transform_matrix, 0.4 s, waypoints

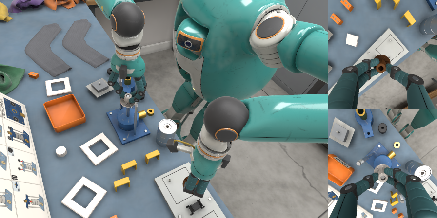R 387 99 140, -1 -1 -100, -78 63 0, 12, tips 0 -16 145, 12 11 146, -12 15 146. L 335 398 122, 0 0 -100, -70 -71 0, 11, tips 0 14 144, 12 -14 146, -12 -14 146. Base. Camera 560 542 629, -38 -55 -75, -89 45 12
right matrix: -0.626 -0.780 -0.006 0.387 -0.780 0.626 -0.005 0.099 0.008 0.001 -1.000 0.140; gripper: 0.012; thumb: 0.000 -0.016 0.145; index: 0.012 0.011 0.146; middle: -0.012 0.015 0.146
left matrix: 0.712 -0.702 -0.005 0.335 -0.702 -0.712 -0.001 0.398 -0.003 0.004 -1.000 0.122; gripper: 0.011; thumb: 0.000 0.014 0.144; index: 0.012 -0.014 0.146; middle: -0.012 -0.014 0.146
base: 0.000 0.000 0.000

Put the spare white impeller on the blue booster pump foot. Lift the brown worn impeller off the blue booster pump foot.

right matrix: -0.626 -0.780 -0.006 0.387 -0.780 0.626 -0.004 0.099 0.007 0.002 -1.000 0.091; gripper: 0.000; thumb: 0.000 -0.005 0.140; index: 0.012 0.005 0.143; middle: -0.012 0.005 0.142
left matrix: 0.712 -0.702 -0.004 0.335 -0.702 -0.712 -0.001 0.398 -0.002 0.004 -1.000 0.122; gripper: 0.000; thumb: 0.000 -0.004 0.136; index: 0.012 0.002 0.138; middle: -0.012 0.002 0.139
